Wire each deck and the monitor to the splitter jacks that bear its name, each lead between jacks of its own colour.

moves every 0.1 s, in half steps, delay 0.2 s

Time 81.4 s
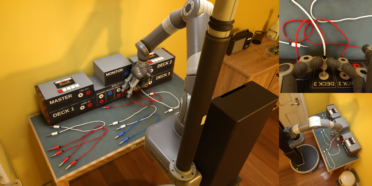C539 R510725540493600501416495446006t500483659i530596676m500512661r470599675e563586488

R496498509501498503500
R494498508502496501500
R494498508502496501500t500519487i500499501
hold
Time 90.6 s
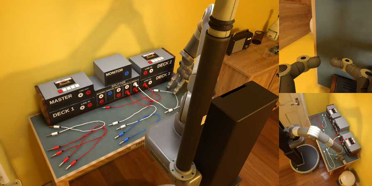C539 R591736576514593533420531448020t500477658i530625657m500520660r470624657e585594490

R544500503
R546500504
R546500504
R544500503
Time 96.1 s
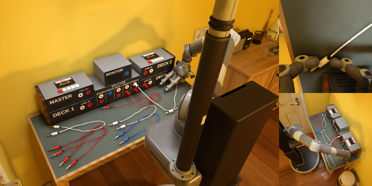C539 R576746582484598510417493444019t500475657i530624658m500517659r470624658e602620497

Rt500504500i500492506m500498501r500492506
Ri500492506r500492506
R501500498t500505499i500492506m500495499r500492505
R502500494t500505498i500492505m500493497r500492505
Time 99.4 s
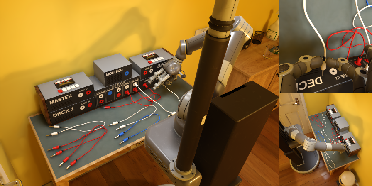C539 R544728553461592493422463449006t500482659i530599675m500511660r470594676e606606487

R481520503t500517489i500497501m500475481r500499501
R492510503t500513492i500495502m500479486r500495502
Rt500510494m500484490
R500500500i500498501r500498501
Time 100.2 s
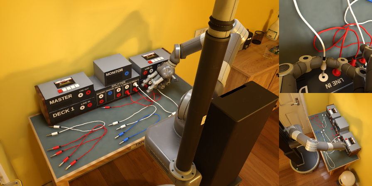C539 R538733552458590491423460450006t500482659i530592678m500511660r470591678e605610490

R492498510
R494500508
R496500509
R494500508
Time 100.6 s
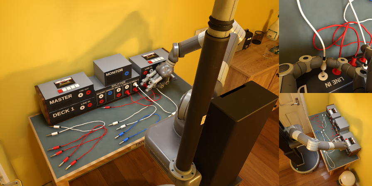C539 R536733554459590489424459450006t500482659i530593676m500511660r470593677e602611493

R494500508
R496500509t500512493i500501500m500482488r500501500
R497500507t500510494m500484490
R497498507t500512493m500482487
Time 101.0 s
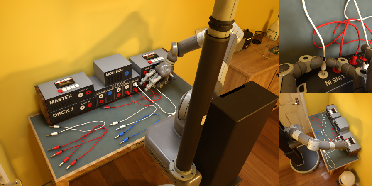C539 R535733556459590489424459450006t500482659i530594676m500511660r470594676e601612494

R494498508t500513492m500479485
R494500510t500515491m500476483
Rt500517489m500474480
Rt500519488m500472478
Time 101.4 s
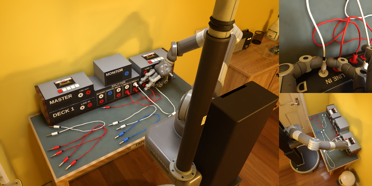C539 R534733557459590489424459450006t500482659i530595676m500511660r470595676e600613494

Rt500520487m500471477
hold
Rt500515491m500477484
R499498502502498501500t500505497m500491495
R499498502504498502500t500499500m500501500
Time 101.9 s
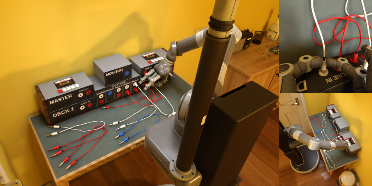C539 R534733558459591489424459450006t500482659i530595676m500511660r470595676e600613495

R498498504504496502500t500498500m500502500
R498500504505496504500t500496500m500504500
R497502501507494505500t500494500i500505497m500508500r500506497
R501500498507494505500t500497499i500516491r500516491
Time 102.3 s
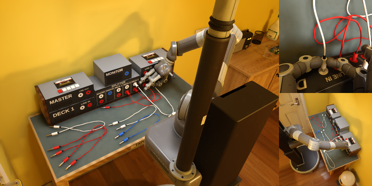C539 R534733558458590490426459447009t500480659i530595676m500512660r470595676e601613494

R503498493505496504500i500520488r500520488
R507500488i500520488r500516490
R510500487500500500500t500501500i500516489m500501500r500514490
R508500486t500501500i500510492r500510492
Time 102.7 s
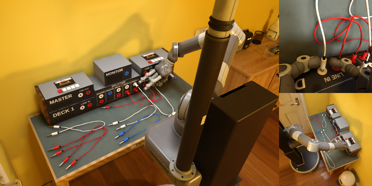C539 R534733557456589492429459443018t500477658i530610668m500519660r470610668e604614493

R506500492i500505495r500509493
Ri500503497
hold
hold
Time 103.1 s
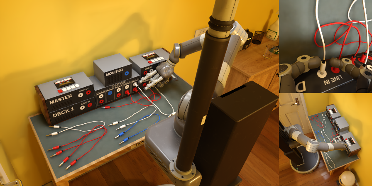C539 R536733555456589492428459443018t500478658i530623658m500519660r470624657e606613491

Rt500505500m500495500
R497500501
Rt500505500m500495500
Rt500504500m500495500
Rt500503500m500495500
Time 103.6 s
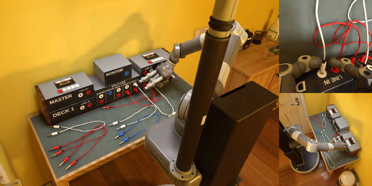C539 R535733555456589492428459443010t500482658i530625657m500515660r470625657e605613492

Rt500504500m500495500
Rt500504500m500494500
Rt500500499i500499501m500498499r500499501
R500500500t500501498i500495504m500497497r500495504
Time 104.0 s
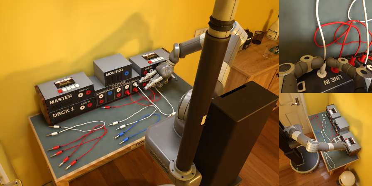C539 R535733555456589492428459443002t500485658i530625657m500510660r470625657e605613492

Ri500493506r500493506
R499500502t500504498i500492506m500495497r500493506
Ri500492506m500495498r500492506
Rt500504499i500492506m500495498r500492506
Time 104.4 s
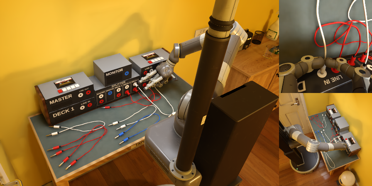C539 R535733556456589492428459443000t500486657i530620661m500507658r470620661e605613492

R497500501i500492505m500494498r500492506
R496500505t500504498i500492505m500494497r500492505
R494500510t500504498i500492505m500493497r500492505
R489500515t500501500i500492505m500498500r500492505
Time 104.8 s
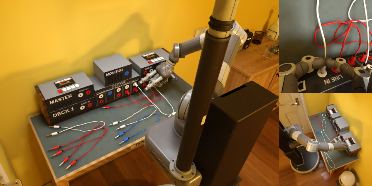C539 R535733556456589492428459443000t500487657i530610668m500506659r470611668e605613492

R486498518m500499500r500496502
R484496524t500501500i500501500m500499499r500500499
R480498528t500503499i500502499m500495497
R485500522t500504498i500499500m500494496r500499500
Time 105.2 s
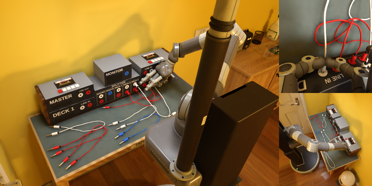C539 R535733558456589492428459444000t500487657i530602673m500507659r470603673e603614493

R489498517t500504499i500496502m500493497r500495503
R488498514i500494503r500494503
R491498511i500494503r500494503
R493498506r500495502
